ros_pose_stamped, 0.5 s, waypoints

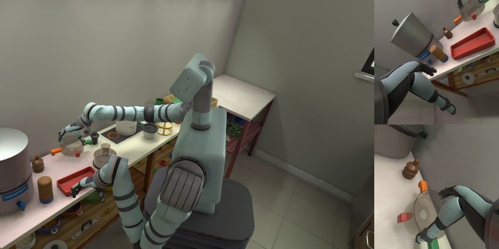R 615 -172 87, 0 0 -100, 100 9 0, 81, tips 14 -17 100, 18 94 101, 4 93 104. L 379 141 124, 0 0 -100, -100 0 0, 81, tips 13 10 103, 18 -89 104, 3 -89 105. Base. Camera 75 776 883, 3 -86 -50, -97 -14 19
right_pose: {position: {x: 0.6151, y: -0.1723, z: 0.0865}, orientation: {x: 0.673, y: 0.740, z: -0.001, w: 0.001}}
right_gripper: {position: 0.0806}
right_thumb: {thumb_x: 0.0136, thumb_y: -0.0169, thumb_z: 0.0998}
right_index: {index_x: 0.0178, index_y: 0.0943, index_z: 0.1011}
right_middle: {middle_x: 0.0036, middle_y: 0.0933, middle_z: 0.1040}
left_pose: {position: {x: 0.3795, y: 0.1411, z: 0.1245}, orientation: {x: -0.707, y: 0.707, z: 0.002, w: 0.001}}
left_gripper: {position: 0.0806}
left_thumb: {thumb_x: 0.0127, thumb_y: 0.0103, thumb_z: 0.1033}
left_index: {index_x: 0.0178, index_y: -0.0890, index_z: 0.1043}
left_middle: {middle_x: 0.0034, middle_y: -0.0895, middle_z: 0.1053}
base: {forward: 0.0000, left: 0.0000, turn_left: 0.000}

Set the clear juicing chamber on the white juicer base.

right_pose: {position: {x: 0.5828, y: -0.2380, z: 0.1482}, orientation: {x: 0.651, y: 0.759, z: 0.000, w: 0.002}}
right_thumb: {thumb_x: 0.0105, thumb_y: -0.0109, thumb_z: 0.1019}
right_index: {index_x: 0.0178, index_y: 0.0864, index_z: 0.1039}
right_middle: {middle_x: 0.0043, middle_y: 0.0836, middle_z: 0.1057}
base: {forward: 0.0000, left: -0.0001, turn_left: 0.000}
